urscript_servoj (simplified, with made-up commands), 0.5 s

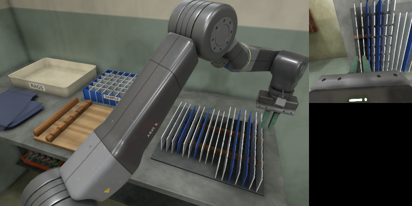R joints 33 57 49 0 75 -30, 588 -415 153, 0 0 -100, 5 100 0, 12. Torso joints 485. Base. Camera -76 -238 630, 78 29 -56, 35 -94 0
servoj([0.5683, 0.9928, 0.8465, 0.0016, 1.3035, -0.5185])
rq_move(227)
set_torso([0.485])
set_base([0.000, 0.000, 0.0000])

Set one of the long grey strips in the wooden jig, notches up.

servoj([0.5712, 1.0544, 0.8538, 0.0017, 1.2352, -0.5215])
set_base([0.000, 0.000, 0.0001])
